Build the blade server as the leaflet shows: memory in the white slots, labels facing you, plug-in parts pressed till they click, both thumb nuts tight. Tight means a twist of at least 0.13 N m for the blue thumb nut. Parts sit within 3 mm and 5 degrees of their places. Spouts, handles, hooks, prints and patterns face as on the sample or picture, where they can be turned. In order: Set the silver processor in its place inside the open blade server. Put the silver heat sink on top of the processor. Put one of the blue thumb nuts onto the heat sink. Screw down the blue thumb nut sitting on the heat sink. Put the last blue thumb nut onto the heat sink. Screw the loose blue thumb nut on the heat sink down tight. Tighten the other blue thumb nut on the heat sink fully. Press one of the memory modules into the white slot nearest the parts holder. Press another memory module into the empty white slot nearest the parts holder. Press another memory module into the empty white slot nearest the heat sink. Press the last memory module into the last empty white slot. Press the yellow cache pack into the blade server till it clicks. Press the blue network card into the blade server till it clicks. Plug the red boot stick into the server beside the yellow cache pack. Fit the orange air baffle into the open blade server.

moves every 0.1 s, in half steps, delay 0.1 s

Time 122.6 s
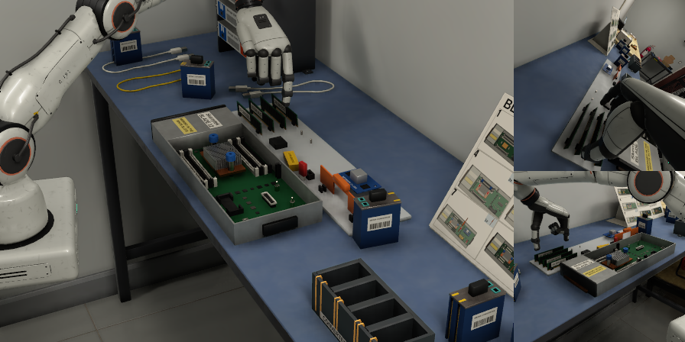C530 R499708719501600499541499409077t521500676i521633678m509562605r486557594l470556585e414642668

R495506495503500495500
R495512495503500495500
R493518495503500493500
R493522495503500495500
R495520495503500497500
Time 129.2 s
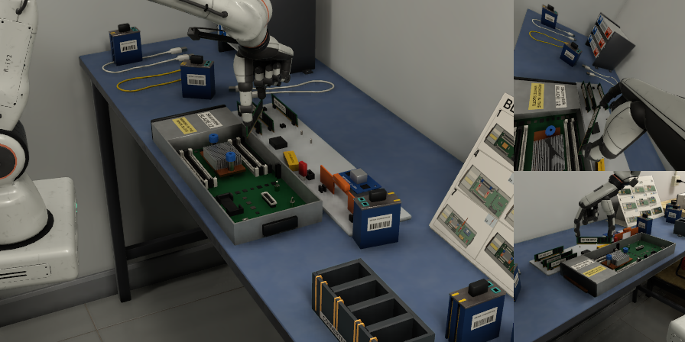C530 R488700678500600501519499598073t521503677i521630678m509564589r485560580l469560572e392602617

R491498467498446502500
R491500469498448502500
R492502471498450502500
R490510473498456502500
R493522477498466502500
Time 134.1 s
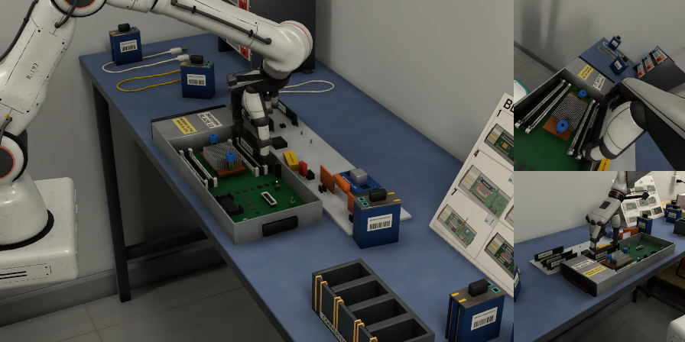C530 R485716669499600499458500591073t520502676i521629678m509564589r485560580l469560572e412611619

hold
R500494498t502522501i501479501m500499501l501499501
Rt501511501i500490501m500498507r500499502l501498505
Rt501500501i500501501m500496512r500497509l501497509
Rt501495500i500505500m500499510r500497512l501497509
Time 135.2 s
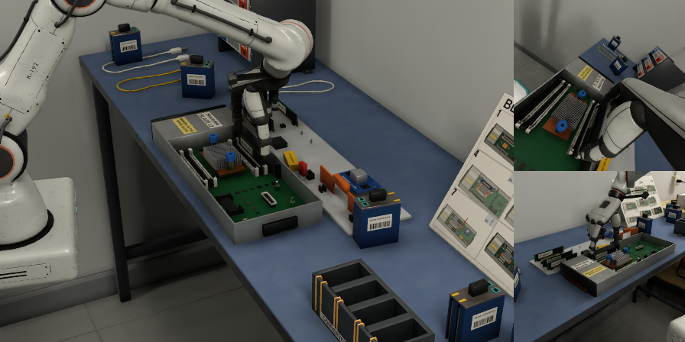C530 R485715669499600499458500591079t521498677i521635678m509562606r486557594l470556585e412611619

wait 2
R498492498t500501500i500498500
R498486502t500507501i500494501m500500499r500500499l500500499
R503478514t500515501i500486501m500499495r500500496l500500496
R510476528t501520501i501481501r500500496l501500496
R519478549t500494499i500506499m500500502r500500502l501500502
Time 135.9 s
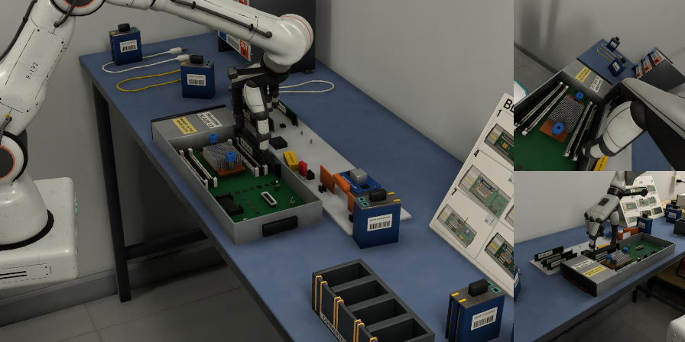C530 R486712671499600499458500591063t522509678i522624679m509561602r486557591l469556582e411611620

R524484566r500500503l500500503
R530488582r500500503
R532494591
R533496597
R535496595
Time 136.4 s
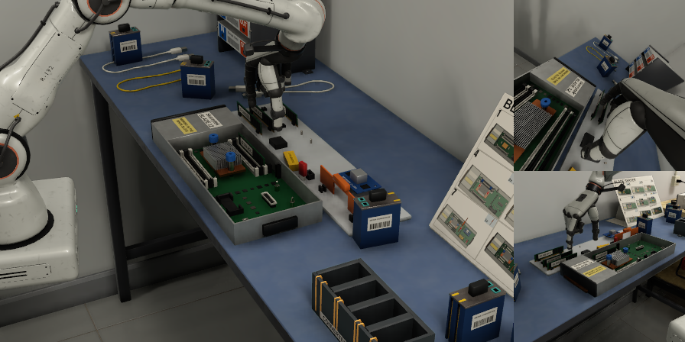C530 R494709692498600498458501591077t521500677i521633678m509562606r486557594l469555584e419618628

R535496595503500497500
R534498591
R529498580
R524496566503500497500
R518496545
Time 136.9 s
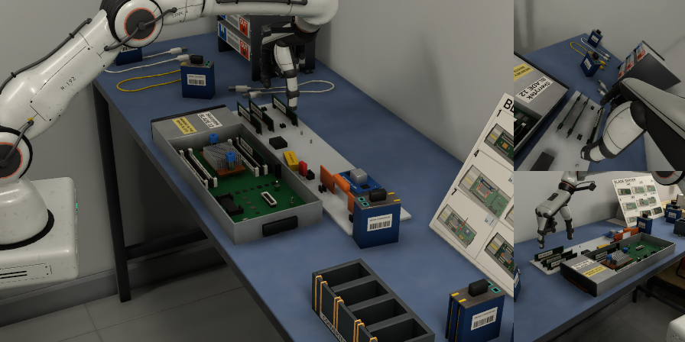C530 R503709716498600498458501591077t521499677i521633678m509562606r486557594l469555584e430635641

R512496528
R507496513
hold
hold
hold
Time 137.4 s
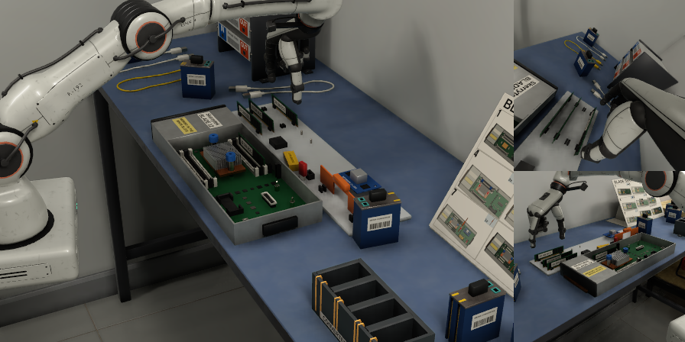C530 R506708722499600499458500591077t521499677i521634678m509562606r486557594l469556584e434643645

hold
hold
R499498496
R499496496
hold
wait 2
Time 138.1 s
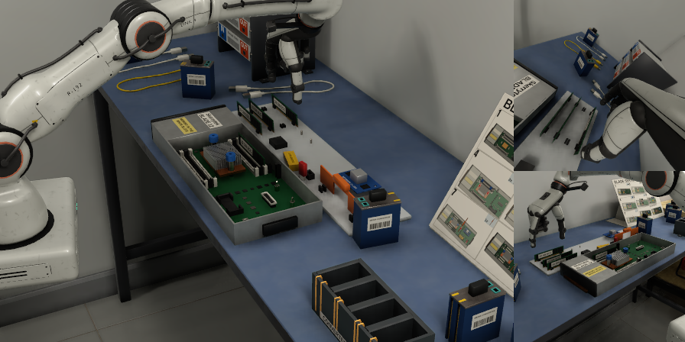C530 R506708722500600500458500591077t521499677i521634678m509562606r486557594l469556584e433643645

R497502497502498498500
R495508497503498495500
R495514497503500493500
R495518495503500493500
R495520497503500493500
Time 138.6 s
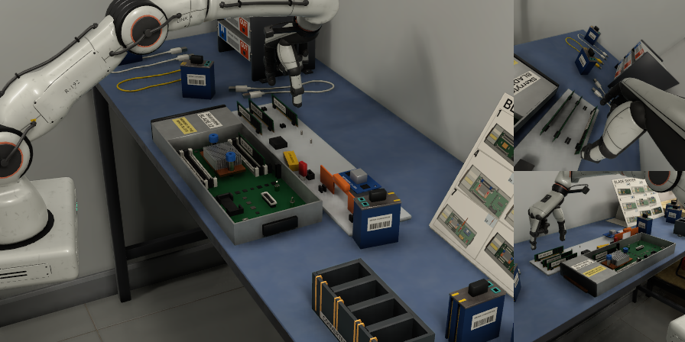C530 R505711722503600501458500591077t521499677i521634678m509562606r486557594l469556584e432640644

R497520497503500495500
R497512497
R499506496
R498500498
hold
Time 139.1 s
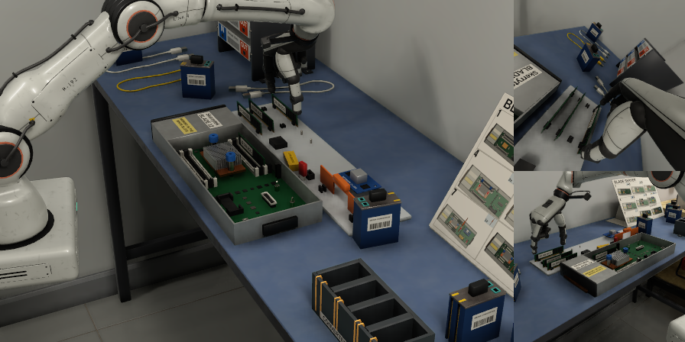C530 R505715722505600503458500591077t521499677i521634678m509562606r486557594l469556584e430637643

hold
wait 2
R497500497
R497502497
R500502498
R500504498
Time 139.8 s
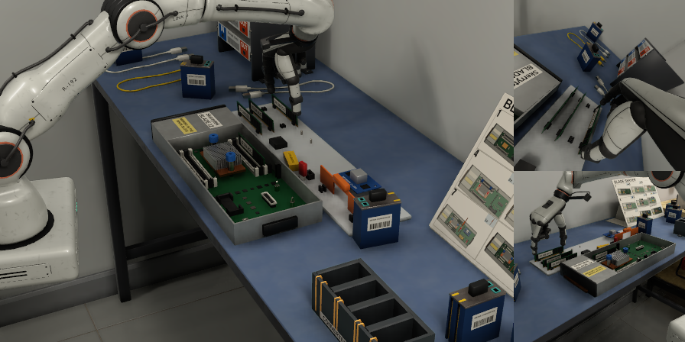C530 R505716722506600503458500591077t521499677i521634678m509562606r486557594l469556584e430637643

hold
R498502498
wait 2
Rt500504500i500497500
Rt500506500i500495500
Ri500495500
Rt500506500i500495500
R497502497t500510501i500492501m500500498r500500499l501500499
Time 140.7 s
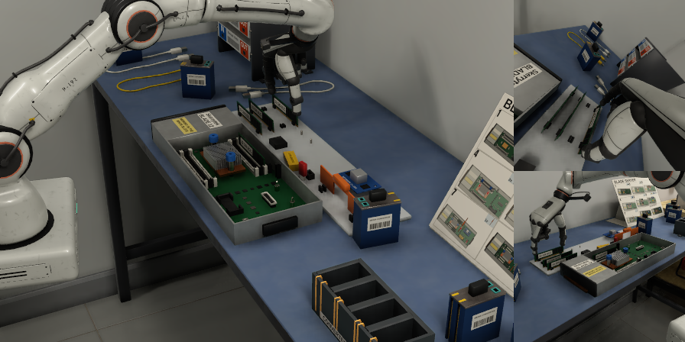C530 R505716722506600502458500591073t521502676i521631678m509562606r486557594l469556584e430637644

Rt501518501i501484501m500499495r500500496l501501496
Rt501524501i501477501
Rm500500495r500500496l501501496
Rt501523500m500500495r500500496l501501497
Rr500500496l501501497
Rm500500496r500501496l500501497
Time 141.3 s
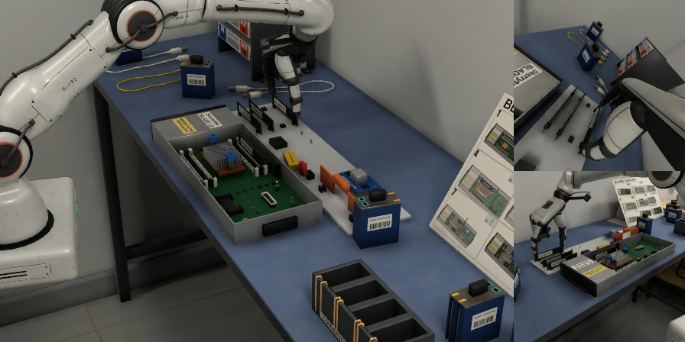C530 R505716722506600502458500591071t521503677i521630678m509561598r486557588l470557579e430637644

Rm500500496r500501496l500501497
R500496498
R500488498m500501496r499501496l500501497
R497472497
R494458493
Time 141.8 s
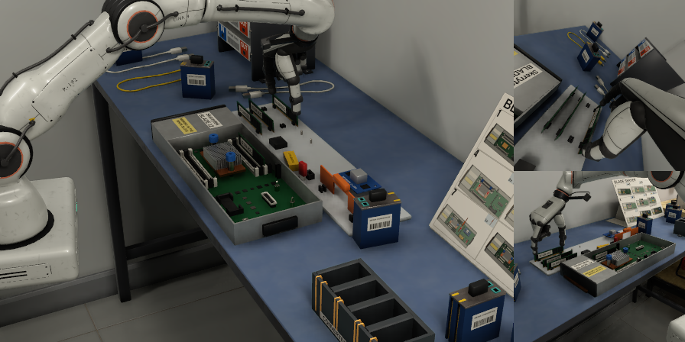C530 R505716722505600502457500591071t521503677i521630678m509562592r486558583l470559575e430637644

R490452482m500502498r500502498l500500499
R485458466
R477466448
R469476431
R462484418
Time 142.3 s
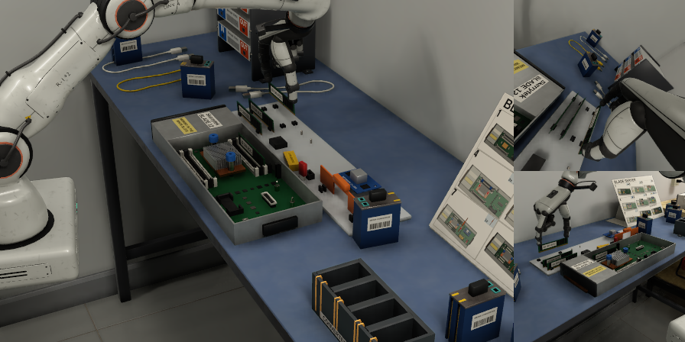C530 R502705715506600503458500591073t521503677i521630678m509564589r486560580l469559573e425629639

R457488407
R457490405
R457492405
R455492405497500503500
R456492407
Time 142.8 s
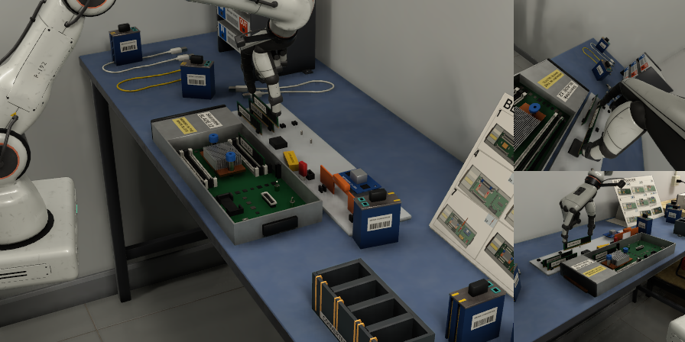C530 R492702691507600504458499591073t521503677i521630678m509564589r486560580l469559572e412613626

R458496411
R462502420
R470512437
R477522452
R488530472
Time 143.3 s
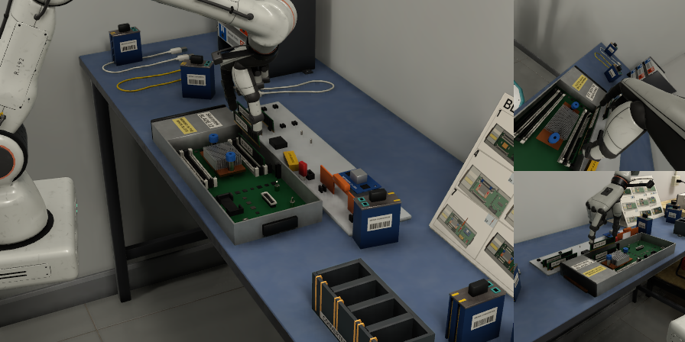C530 R481703670506600503458500591073t521503677i521630678m509564589r486560580l469559572e401605617

R495532487
R497524497
R498514498
R498506498
hold
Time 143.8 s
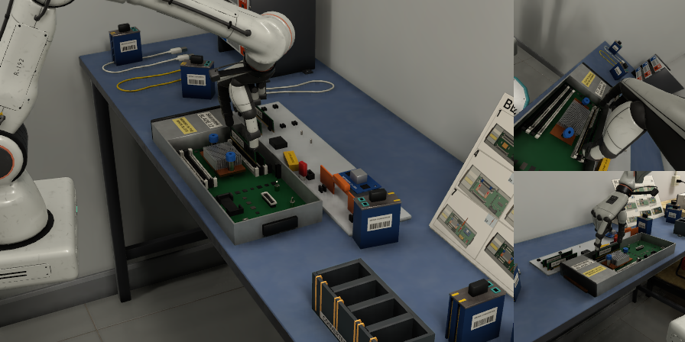C530 R480710666505600502457500591073t521503677i521630678m509564589r486560580l469559572e402606616

hold
hold
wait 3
R500498500497500505500
R502500500494500511500
R504502499
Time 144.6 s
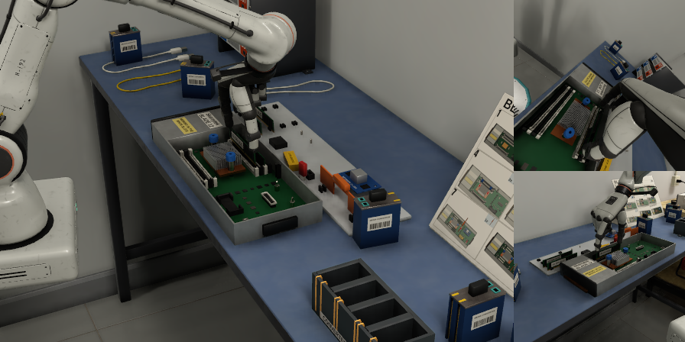C530 R480710666503600501458501591073t521503677i521630678m509564589r486560580l469559572e403606617

R502504500
R498506498
R498508498
R498508498
R498504498
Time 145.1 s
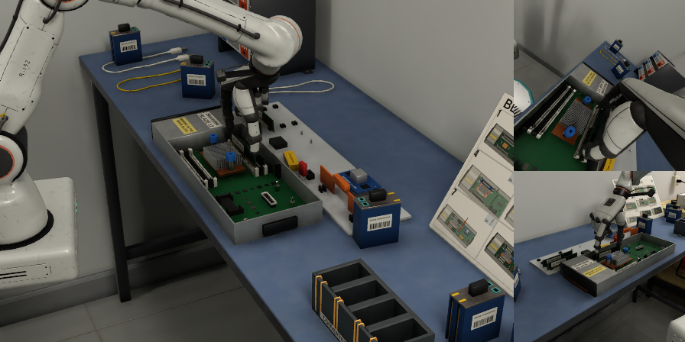C530 R480712666500600500458500591073t521503677i521630678m509564589r486560580l469559572e406608618

R498502498
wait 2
R498504498
R498506498
R498510498
R498514498
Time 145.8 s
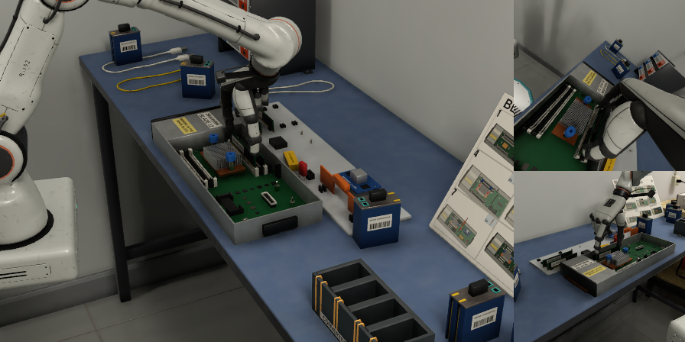C530 R480713666500600500458500591073t521503677i521630678m509564589r486560580l469559572e406608618

R498520498
R498520498
R498522498
R498524498
R497526497
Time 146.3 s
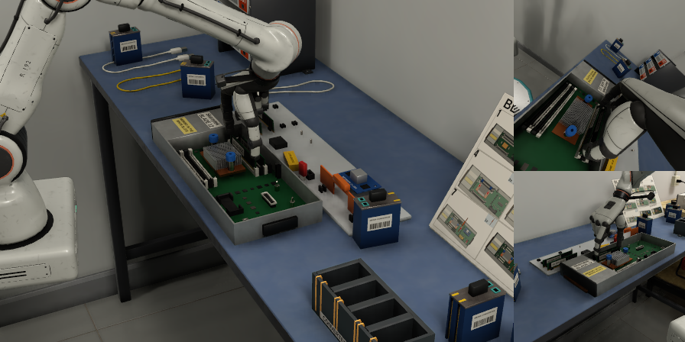C530 R480715666501600500458500591073t520503677i521630678m509564589r486560580l469559572e407608618

R497520497
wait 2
R498518498
R498514498
R498508498
R498502498
R498498498
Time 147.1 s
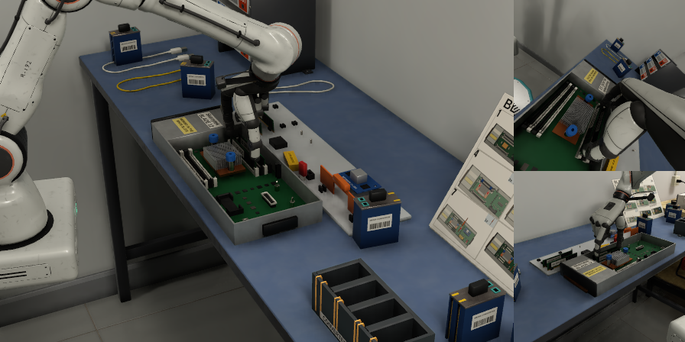C530 R480716666500600500457500590073t520503677i521630678m509564589r486560580l469559572e407609618

R498496498
hold
hold
R498494498t502520500i502480500m500500501r500501501l500500501
Rt501510501i501490501m500498507r500499505l501497503
Rt501499500i500501500m500499508r500497512l501499506
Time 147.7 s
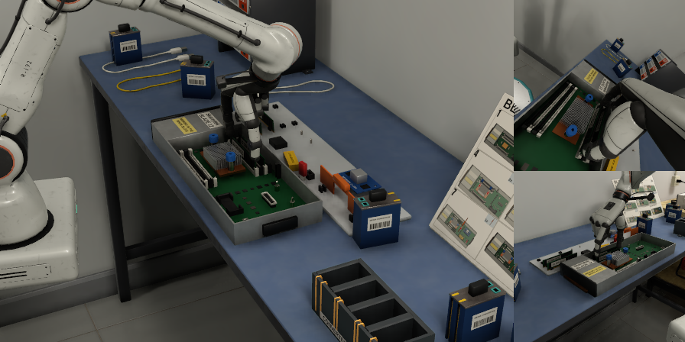C530 R480715666500600500457500590073t520503677i521630678m509564589r486560580l469559573e407609618

Rt501495500i500505500m500498512r500499508l501498506
Rt501494500m500499510r500499504l501499505
Rt500496500r500500503l500500502
Rl500500502
Rr500500503l500500502
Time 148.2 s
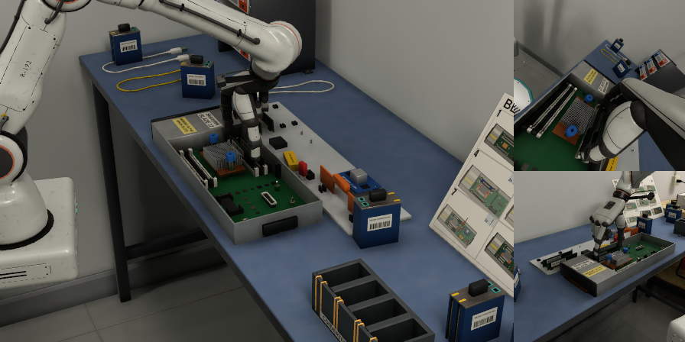C530 R480715666500600500457500591079t521497677i521635678m509561605r486557590l469556580e407609618

Rl500500502
Rl501500502
Rr500500501
Rl501499501
Rl500499501
hold
R498496498t500502500i500498500
R498488500t500509501i500492501m500500498r500500497l501500498
R500480510t500503500i500498500m500501500r500500499l501500500
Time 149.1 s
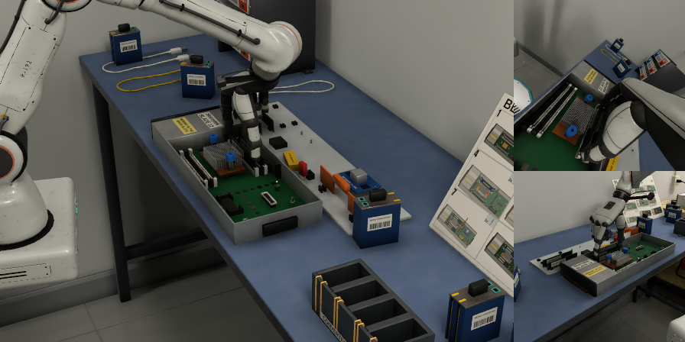C530 R480715666500600500457500591078t521498677i521634678m509561605r486557594l469555584e407609618

R504474526t500499500i500502500m500500501r500500501
R510476547
R515482568l500500501
R519488588
R521492600
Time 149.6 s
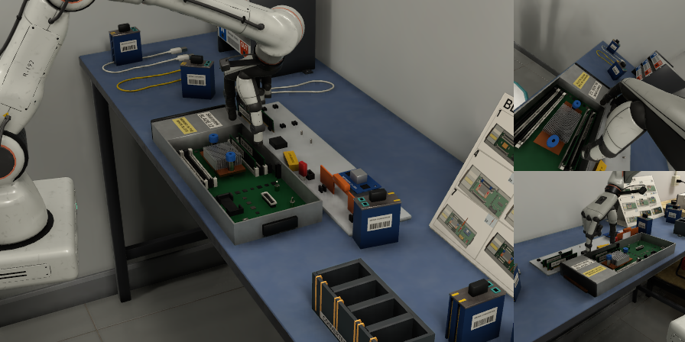C530 R483709679500600499457501590076t521500677i521634678m509562605r486557594l470555585e410611623

R523496606502500500500
R523496608
R521496598
R517496586
R513496569
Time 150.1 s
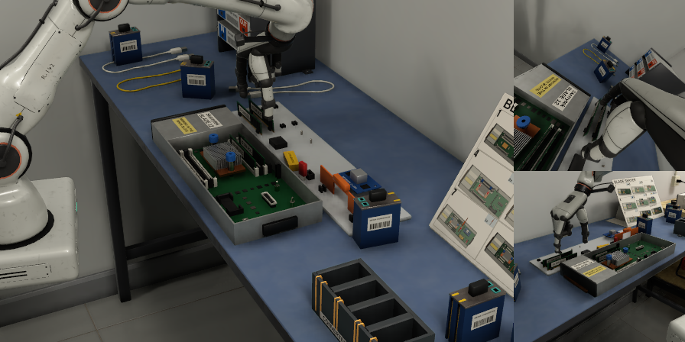C530 R489709704499600498457501590076t521500677i521634678m509562605r486557594l470555585e418619634

R510496545
R507496521
R501498506
hold
hold
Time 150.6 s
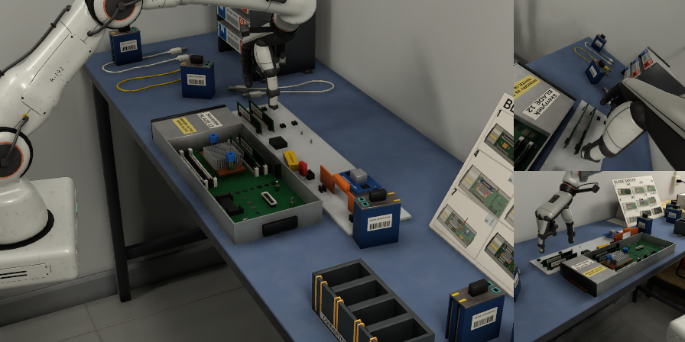C530 R491708715500600499458501591076t521500677i521634678m509562605r486557594l470555585e421625639

hold
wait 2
R499496496
hold
hold
R500498498
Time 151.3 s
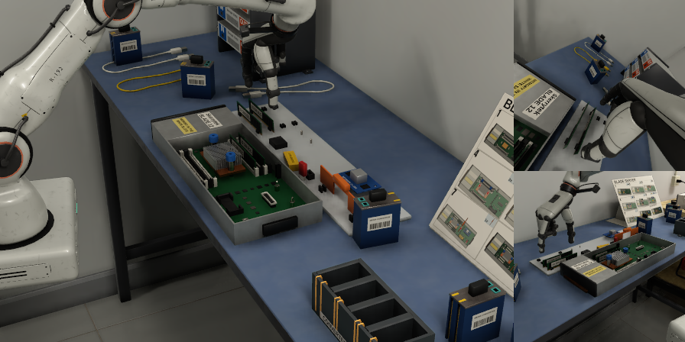C530 R492708715500600500458500591076t521500677i521634678m509562605r486557594l470555585e421624639

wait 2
R495502497502500498500
R495506497503502495500
R495514497503502493500
R495520495503500493500
R495522497503500493500
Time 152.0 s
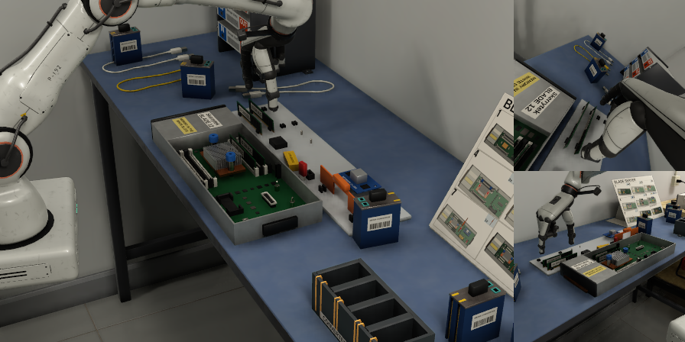C530 R491710715503600501458500591076t521500677i521634678m509562605r486557594l470555585e420623638

R497518497
R496514499
R498508498
hold
hold
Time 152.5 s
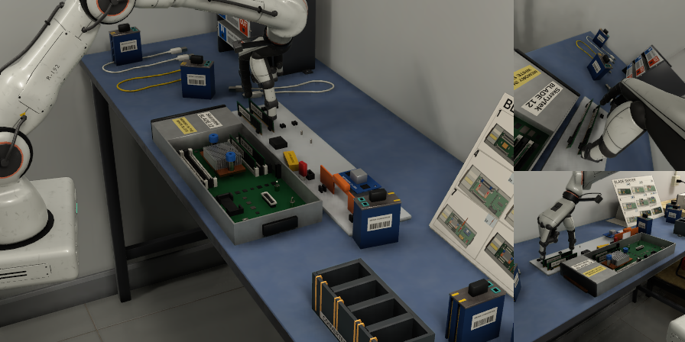C530 R491715715505600502458500591076t521500677i521634678m509562605r486557594l470555585e419622638

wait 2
R497500497
R497502497
R500504498
R500504498
R498504498t500504500i500497500m500500499r500500499l500500499
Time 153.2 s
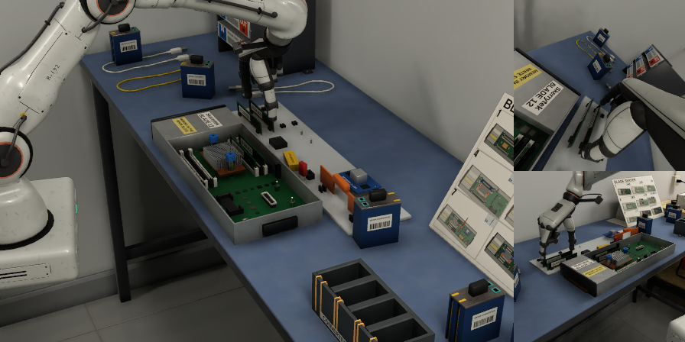C530 R491716715506600502458500591076t521500677i521634678m509562605r486557594l470555585e419622638

Rt500510501i500490501m500500496r500500496l500501497
Rt501516501i501484501m500499495l501501496
Rt501512501i501489501m500500495r500500496l501501496
Rt500507500i500494500m500500495r500500496l501501496
Rm500500496r500500496
